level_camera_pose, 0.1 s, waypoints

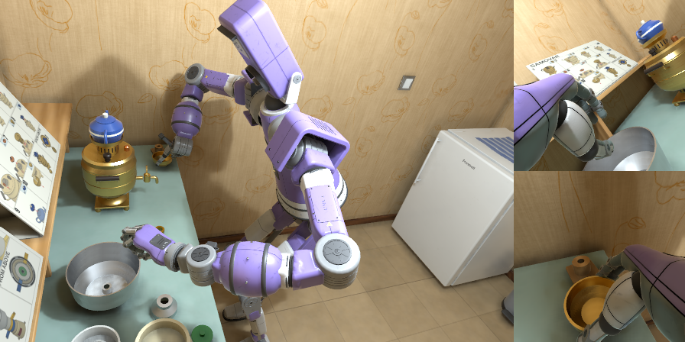R -270 873 1301, -56 82 13, 23 0 97, 80, tips 15 -3 125, 24 93 126, 6 91 125, -10 41 58. L -197 708 630, -58 77 28, 69 64 -34, 34, tips 15 -23 124, 24 -71 125, 6 -71 125, -10 -40 66. Base. Camera 909, 9 56 83, 99 -16 0
R433718575444582513523500597080t500500500i500500500m500500500r500500500 L451677408442577528569564466034t500500500i500500500m500500500r500500500 B500500500

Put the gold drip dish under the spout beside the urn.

R433712574445582513524501597065t501508501i500499500m500491499r500501499 L451677408443577528569564466034m500499500
